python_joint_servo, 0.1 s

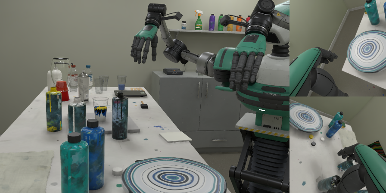R joints 69 110 -26 112 111 -84 6, 350 -429 331, 0 0 -100, 99 13 0, 96, tips 15 -9 124, 21 104 125, 4 104 125, -12 105 122, -28 103 103. L joints 113 17 -74 85 70 -98 65, 528 -20 308, 0 0 -100, -100 0 0, 96, tips 15 12 123, 21 -106 124, 4 -106 125, -13 -107 122, -28 -104 102. Torso joints 266. Camera 1379 197 433, -83 -52 -20, -53 85 3
right.servo_j([1.207, 1.911, -0.461, 1.955, 1.940, -1.466, 0.108])
right.gripper.move(0.096)
right.move_thumb(0.015, -0.009, 0.124)
right.move_index(0.021, 0.104, 0.125)
right.move_middle(0.004, 0.104, 0.125)
right.move_ring(-0.012, 0.105, 0.122)
right.move_little(-0.028, 0.103, 0.103)
left.servo_j([1.964, 0.293, -1.292, 1.491, 1.218, -1.706, 1.128])
left.gripper.move(0.096)
left.move_thumb(0.015, 0.012, 0.123)
left.move_index(0.021, -0.106, 0.124)
left.move_middle(0.004, -0.106, 0.125)
left.move_ring(-0.013, -0.107, 0.122)
left.move_little(-0.028, -0.104, 0.102)
torso.move(0.266)

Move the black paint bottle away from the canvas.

right.servo_j([1.257, 1.946, -0.675, 1.930, 1.978, -1.346, -0.094])
right.gripper.move(0.095)
right.move_index(0.021, 0.103, 0.125)
right.move_middle(0.004, 0.103, 0.125)
right.move_ring(-0.013, 0.103, 0.122)
right.move_little(-0.028, 0.102, 0.103)
left.servo_j([1.964, 0.290, -1.293, 1.486, 1.218, -1.705, 1.126])
